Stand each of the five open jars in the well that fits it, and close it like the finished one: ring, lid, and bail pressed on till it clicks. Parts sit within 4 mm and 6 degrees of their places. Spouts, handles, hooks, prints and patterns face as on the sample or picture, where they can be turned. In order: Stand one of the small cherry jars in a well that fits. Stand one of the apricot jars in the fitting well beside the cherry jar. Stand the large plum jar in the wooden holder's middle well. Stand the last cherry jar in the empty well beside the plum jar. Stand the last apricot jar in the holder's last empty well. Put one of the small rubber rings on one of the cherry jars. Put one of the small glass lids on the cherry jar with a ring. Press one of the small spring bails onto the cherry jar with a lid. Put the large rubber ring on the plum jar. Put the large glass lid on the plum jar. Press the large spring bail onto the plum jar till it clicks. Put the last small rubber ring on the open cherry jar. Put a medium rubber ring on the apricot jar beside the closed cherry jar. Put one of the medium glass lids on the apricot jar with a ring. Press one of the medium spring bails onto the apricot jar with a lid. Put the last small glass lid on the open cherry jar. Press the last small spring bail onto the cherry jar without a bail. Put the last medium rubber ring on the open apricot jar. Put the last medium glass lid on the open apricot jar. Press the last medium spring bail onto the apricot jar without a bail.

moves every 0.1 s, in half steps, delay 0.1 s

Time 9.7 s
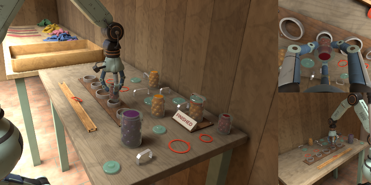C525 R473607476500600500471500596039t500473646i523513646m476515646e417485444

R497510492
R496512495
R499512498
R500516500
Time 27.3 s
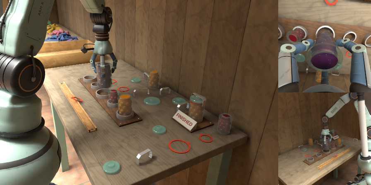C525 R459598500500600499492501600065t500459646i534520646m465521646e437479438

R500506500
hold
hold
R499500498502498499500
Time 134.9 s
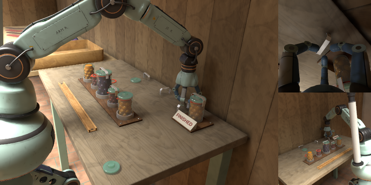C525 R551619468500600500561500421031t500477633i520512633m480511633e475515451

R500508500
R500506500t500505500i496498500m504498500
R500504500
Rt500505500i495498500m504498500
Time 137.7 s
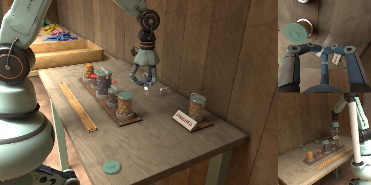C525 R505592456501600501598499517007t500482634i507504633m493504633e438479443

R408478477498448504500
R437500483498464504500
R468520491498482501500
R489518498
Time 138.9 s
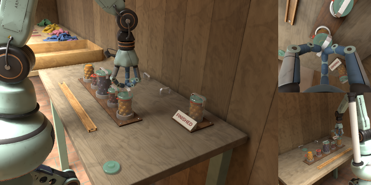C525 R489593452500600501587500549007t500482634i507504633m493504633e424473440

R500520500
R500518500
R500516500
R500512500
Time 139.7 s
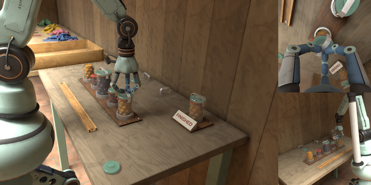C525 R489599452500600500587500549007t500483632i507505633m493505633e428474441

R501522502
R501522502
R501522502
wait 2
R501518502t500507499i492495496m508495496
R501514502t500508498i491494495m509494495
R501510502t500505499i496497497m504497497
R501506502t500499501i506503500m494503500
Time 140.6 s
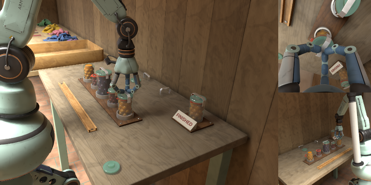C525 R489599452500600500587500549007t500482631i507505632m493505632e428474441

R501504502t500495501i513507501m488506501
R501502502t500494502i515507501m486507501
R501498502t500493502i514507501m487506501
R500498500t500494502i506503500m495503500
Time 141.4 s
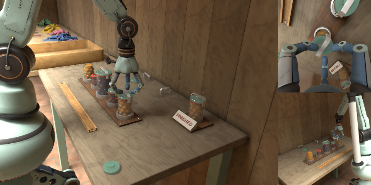C525 R489599452500600500587500549034t500474633i521512632m479512632e428474441

R498476487
R497474472
R495486444500498500500
R492504416500496500500
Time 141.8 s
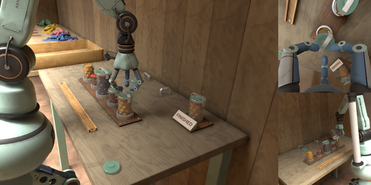C525 R488594449500600501587499549031t500476633i521512632m480512632e424473439

R489518403500494500500
R489524403498494501500
R491528402497494500500
R491530404497494500500
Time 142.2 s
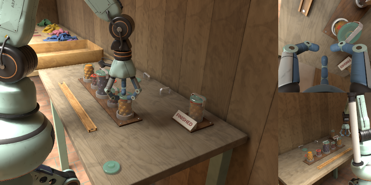C525 R486596430500600501585499552031t500476633i521512632m480511632e424472436

R491532404498494501500
R489534403498494501500
R491534402497494500500
R491534404497494500500
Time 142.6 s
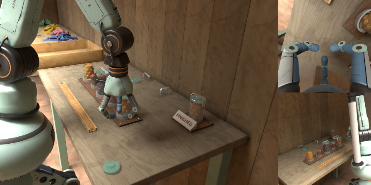C525 R484603409500600501583499556031t500476633i521512632m480511632e431475431

R491536404497494500500
R491540409497494500500
R492544413497494500500
R493546425
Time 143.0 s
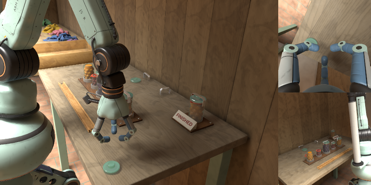C525 R482611388500600501580499559031t500476633i521512632m480511632e440479420

R495542451498498501500
R499534478
R499520496
hold
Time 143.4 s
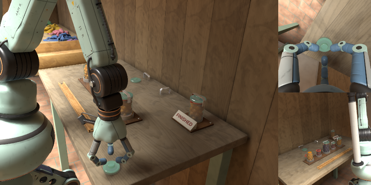C525 R481620377500600500579500561031t500476633i521512632m480511632e447485411

hold
hold
R503508500
R503516500
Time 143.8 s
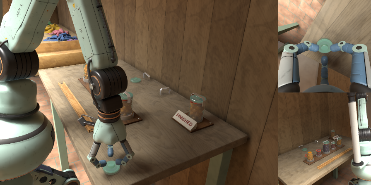C525 R481621377500600500579500561031t500476633i521512632m480511632e447485411

R503520500502500499500
R501518502t500504500i496498501m504498501
R500512500
R500508500t500504500i496498500m504498500
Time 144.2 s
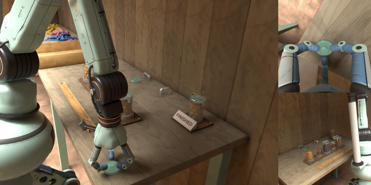C525 R481624377500600501579500561030t500477633i520511632m480511632e450487410

R500506500t500503500i495498500m505497500
R500506500t500498500i496498500
Ri496498500m504498500
Rt500500499i499499500m501500500
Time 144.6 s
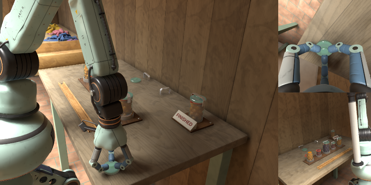C525 R481625377500600500579499561020t500480632i515509632m486508632e450487409

Rt500504498i496498497m504498497
Rt500507497i493496495m507496495
R500502500i492496495m508496495
R498486501
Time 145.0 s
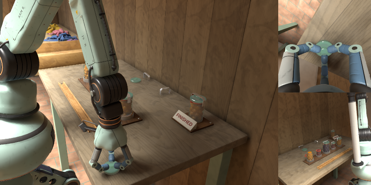C525 R481625377500600500579499561017t500481631i514508631m487507631e450487409

R498468507500498500500
R494446525
R488432547500496500500
R483434568500494500500
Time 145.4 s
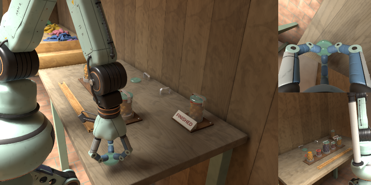C525 R480617381501600500578499562017t500482631i514508631m487507631e446483413

R480444583500494500500
R480456590501496502500
R482462599501494502500
R483470600501494502500
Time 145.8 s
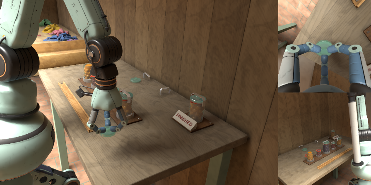C525 R476604402501600500575500566017t500482631i514508631m487507631e428474430

R487474600501494502500
R493476600501494502500
R495478604503494500500
R498478607503494500500
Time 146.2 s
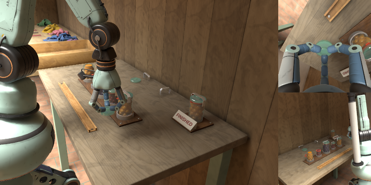C525 R474600421500600499573501569017t500482631i514508631m487507631e420471435

R498478604502492499500
R494478605502492499500
R487478605503494500500
R479478601503494500500
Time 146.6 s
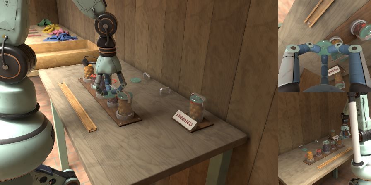C525 R473595443501600499569500572017t500482631i514508631m487507631e412470437

R473478600503492500500
R463480598501492502500
R459480596501494502500
R455478597503494500500
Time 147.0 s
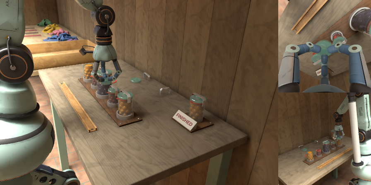C525 R466590464501600499565501576017t500482631i514508631m487507631e408469436

R455476594504492502500
R457476595504492502500
R461478597501494502500
R466480598501494502500
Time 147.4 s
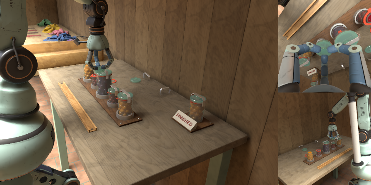C525 R457585485501600500561500579017t500482631i514508631m487507631e408469434

R470482600501494502500
R470488603501494502500
R473500600503494500500m508498496
R476522598503494500500
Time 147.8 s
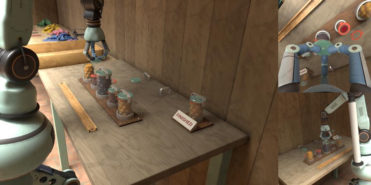C525 R449582508501600499557500582017t500482631i514508631m487507631e415471444

R479544591501494502500
R485568566501496502500
R490580543503496500500
R496570521
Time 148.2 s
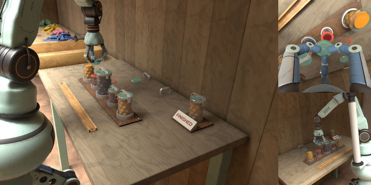C525 R446593522500600499555501584017t500482631i514508631m487508632e420475457

R500548507501498502500
R500524500
R500508500
hold
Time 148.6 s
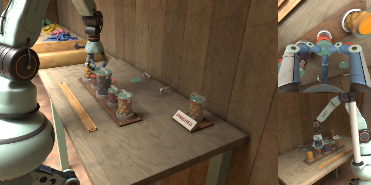C525 R446601524500600500553500585017t500482631i514508631m487508632e423479464

hold
R502508499
R503516498503500500500
R502516499
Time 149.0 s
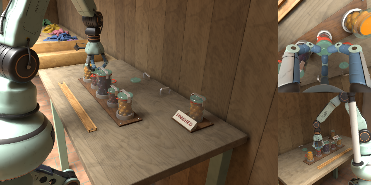C525 R446602524500600500553500585017t500482631i514508631m487508632e423479465

R500512500
R500512500
R500510500i492497495m507496495
R500508500
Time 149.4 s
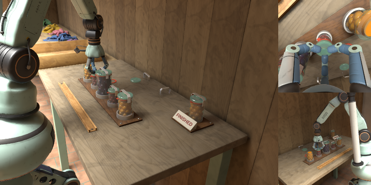C525 R446605524500600501553499585017t500482631i514508631m487508632e424480466

R500506500t500504498i494498497m505497497
R500504500t500501499i498499499m502499499
R500502500t500499500i501500500m499501500
Rt500497500i503501500m497502500
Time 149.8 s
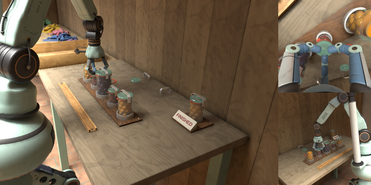C525 R446606524500600501553499585019t500481631i515509632m486508632e425481467

Rt500495500i504502500m496503500
hold
hold
R500488500i502501500
R500472500500498500500t500498501
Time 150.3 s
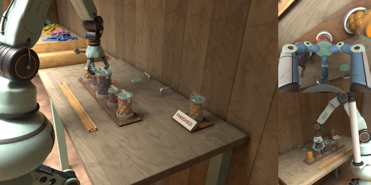C525 R446606524500600501553499585026t500477631i518510631m484510631e425481467

R500446500500492500500t500500501i502501501m497501501
R506426498499486498500
R534428495499480498500
R567444492498474501500
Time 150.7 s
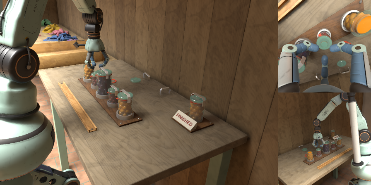C525 R447594523500600501547499588030t500476632i520511632m481511632e421476459

R590478490498472501500
R602510489500470500500
R606526488499468498500
R606530488499468498500
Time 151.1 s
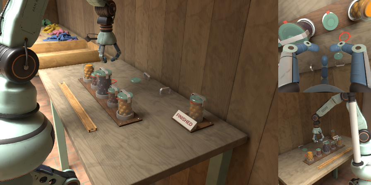C525 R464590522499600501530500596030t500476632i520512632m480511632e426478460

R605532486499466498500
R605532486500466497500
R608530487500466497500
R604530489500468497500
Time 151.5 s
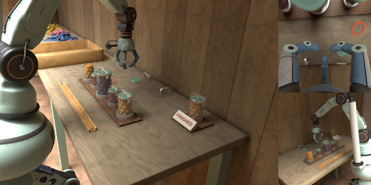C525 R487596518499600500505500600030t500476632i520512632m480511632e438486465

R606532488499468498500
R605530486499468498500
R606530488500468497500
R604532489500470497500
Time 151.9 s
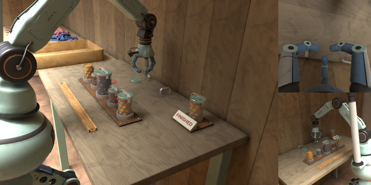C525 R513604515499600500478500597030t500476632i520512632m480511632e454500469

R599538488499474498500
R586544491500478500500
R554546495502486499500
R519542498500492497500
